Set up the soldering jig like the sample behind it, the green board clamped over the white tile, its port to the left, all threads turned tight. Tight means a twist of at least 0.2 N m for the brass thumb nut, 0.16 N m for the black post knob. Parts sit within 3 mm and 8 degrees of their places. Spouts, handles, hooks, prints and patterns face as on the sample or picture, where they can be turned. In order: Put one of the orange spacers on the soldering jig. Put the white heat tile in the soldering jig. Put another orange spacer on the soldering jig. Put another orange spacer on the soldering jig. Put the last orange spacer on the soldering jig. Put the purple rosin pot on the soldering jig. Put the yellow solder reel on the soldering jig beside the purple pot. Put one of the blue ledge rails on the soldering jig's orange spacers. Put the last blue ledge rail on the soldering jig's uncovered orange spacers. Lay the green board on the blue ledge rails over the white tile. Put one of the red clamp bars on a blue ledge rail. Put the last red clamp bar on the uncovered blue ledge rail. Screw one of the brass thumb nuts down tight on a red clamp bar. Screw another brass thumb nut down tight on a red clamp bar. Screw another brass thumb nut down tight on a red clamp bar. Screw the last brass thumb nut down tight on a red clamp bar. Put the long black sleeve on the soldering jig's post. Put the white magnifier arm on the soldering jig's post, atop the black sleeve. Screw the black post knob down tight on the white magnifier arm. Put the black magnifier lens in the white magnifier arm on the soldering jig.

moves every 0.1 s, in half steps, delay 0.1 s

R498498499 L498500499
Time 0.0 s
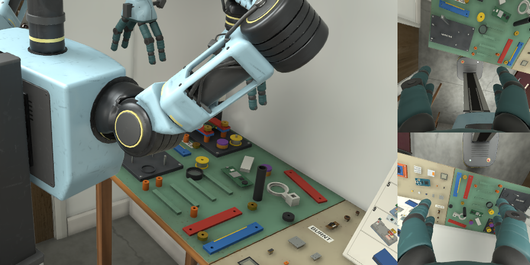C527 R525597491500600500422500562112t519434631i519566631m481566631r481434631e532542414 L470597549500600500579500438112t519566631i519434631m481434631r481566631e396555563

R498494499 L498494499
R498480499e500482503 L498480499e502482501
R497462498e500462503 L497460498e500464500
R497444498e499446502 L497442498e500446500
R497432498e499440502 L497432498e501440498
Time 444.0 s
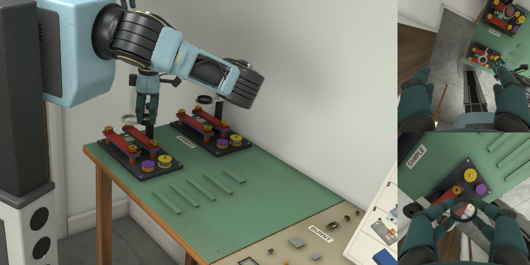C527 R474651572500600500499500400031t519477630i519524631m481523631r481476631e533604520 L442581612500600500586500449112t519566631i519434631m481434631r481566631e367539616

R434490568502486501500
R450516547502490501500
R472534526
R486538512
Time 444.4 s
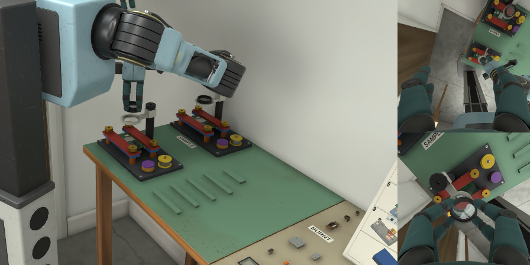C527 R463649583500600499507499400031t519477630i519524631m481523631r481476631e523604536 L442581612500600500586500449112t519566631i519434631m481434631r481566631e367539616

R496528502
R498516499
hold
hold
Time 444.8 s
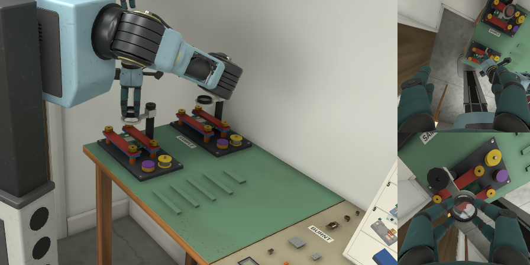C527 R462653584500600500508500400031t519477630i519524631m481523631r481476631e522606537 L442581612500600500586500449112t519566631i519434631m481434631r481566631e367539616

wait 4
R501500496
hold
hold
hold
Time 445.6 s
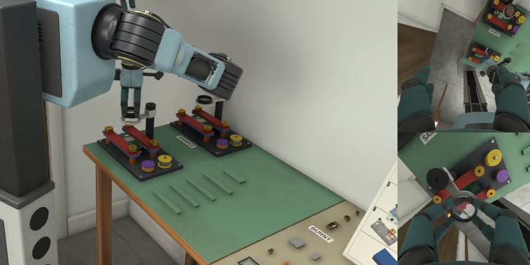C527 R462654583500600500508500400031t519477630i519524631m481523631r481476631e522606536 L442581612500600500586500449112t519566631i519434631m481434631r481566631e367539616

hold
R501502498
R501506498
R501512498
R501514498
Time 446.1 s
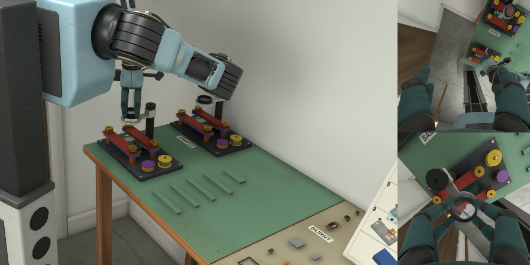C527 R462654583500600500508500400031t519477630i519524631m481523631r481476631e522606536 L442581612500600500586500449112t519566631i519434631m481434631r481566631e367539616

R500516500
R498516499
hold
R500506497
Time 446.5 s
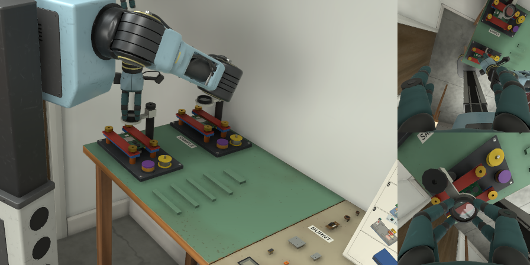C527 R462657584500600500508500400031t519477630i519524631m481523631r481476631e522607536 L442581612500600500586500449112t519566631i519434631m481434631r481566631e367539616

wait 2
Rt499511497i501481494m501482494r501519494
hold
Rt499508498i501485496m501487496r501514496
Rt500503499i500495499m500495499r500505499
Rt500499500i500501500m500501500r500499500
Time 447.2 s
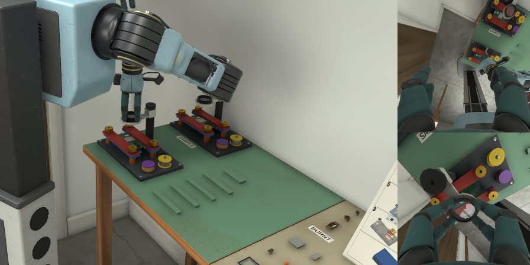C527 R462657583500600500508500400032t519477631i519524631m481523631r481476631e522608536 L442581612500600500586500449112t519566631i519434631m481434631r481566631e367539616

Rt500497500i500503500m500503500r500497500
Rt500495500i500505500m500505500r500495500
Rt500494500i500505500m500506500r500494500
hold
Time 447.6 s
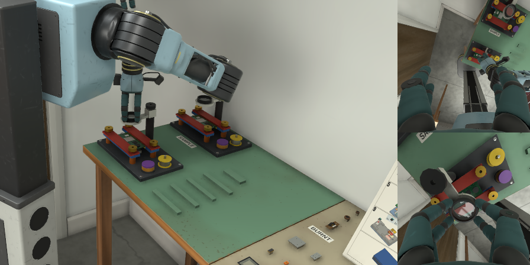C527 R462657583500600500508500400040t519473631i519528631m481527631r481472631e522608536 L442581612500600500586500449112t519566631i519434631m481434631r481566631e367539616

Ri500502500m500502500r500498500
Rm500501500
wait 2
R500482497t499498500i500502500m500503500r500497500
R502462497
R513438493i500502500r500498500
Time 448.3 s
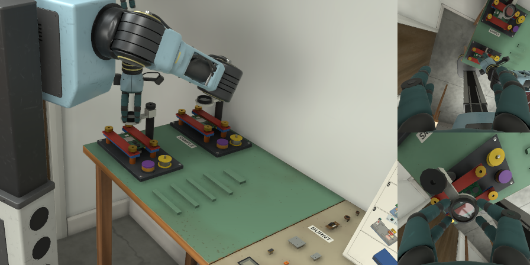C527 R462657583500600500508500400046t519469631i519531631m481531631r481469631e522607536 L442581612500600500586500449112t519566631i519434631m481434631r481566631e367539616

R528422484r500499500e531452496
R561418471e554438471
R589422458e567438441
R616436446e574446406
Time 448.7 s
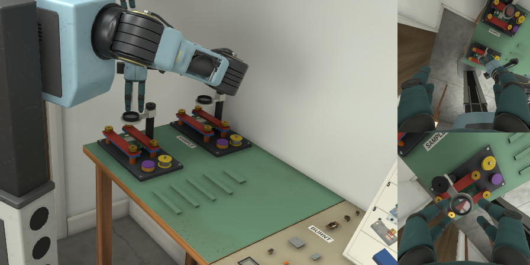C527 R466646582500600500508500400049t518467630i519532631m481533631r481467631e526602535 L442581612500600500586500449112t519566631i519434631m481434631r481566631e367539616

R632450436
R642466433
R643478432
R639490434
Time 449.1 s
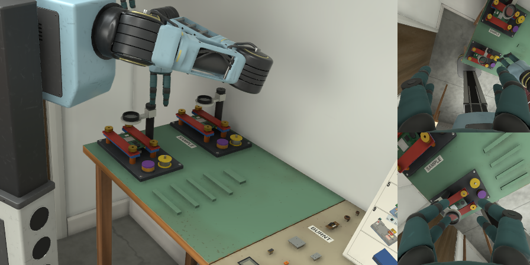C527 R486638573500600501508501400049t518467630i519532631m481533631r481467631e538593518 L442581612500600500586500449112t519566631i519434631m481434631r481566631e367539616

R630502439
R609516449
R586526459
R558534472
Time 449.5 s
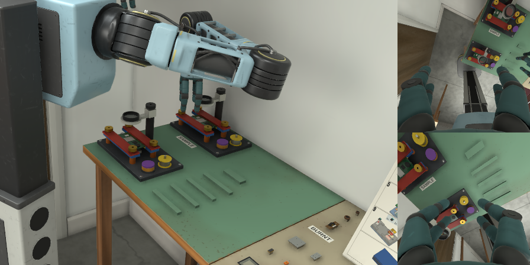C527 R507637564499600500508501400049t518467630i519532631m481533631r481467631e542588496 L442581611500600500586500449112t519566631i519434631m481434631r481566631e367539616

R532534482
R515524491
hold
hold
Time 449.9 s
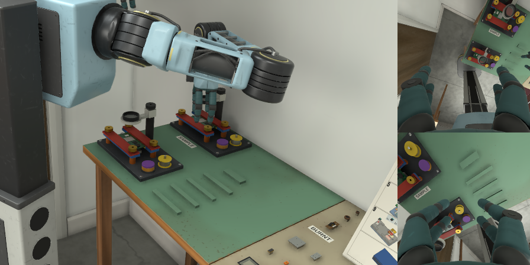C527 R514642560500600500508500400049t518467630i519532631m481533631r481467631e542586489 L443581612500600500586500449112t519566631i519434631m481434631r481566631e367539616

hold
hold
hold
hold
